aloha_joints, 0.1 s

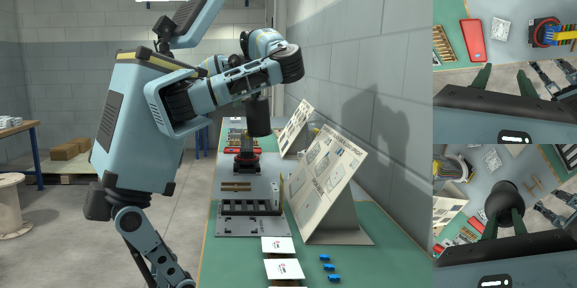R joints 129 28 -78 107 -75 101 -37, 424 -85 372, 15 4 -99, -87 -47 -15, 29. L joints 116 39 -80 92 -85 104 4, 519 213 289, 1 0 -100, -77 -64 -1, 56. Torso joints 462. Base. Camera -357 -1218 506, 45 86 -24, 88 -47 -1
[2.026, 0.675, -1.392, 1.603, -1.478, 1.813, 0.066, 0.51, 2.250, 0.492, -1.363, 1.860, -1.310, 1.760, -0.641, 0.26, 0.462, 0.000, 0.000, 0.000]

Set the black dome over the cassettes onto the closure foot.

[2.028, 0.676, -1.390, 1.604, -1.477, 1.813, 0.066, 0.51, 2.272, 0.295, -1.414, 1.621, -1.275, 1.762, -0.696, 0.00, 0.463, 0.000, 0.000, 0.000]
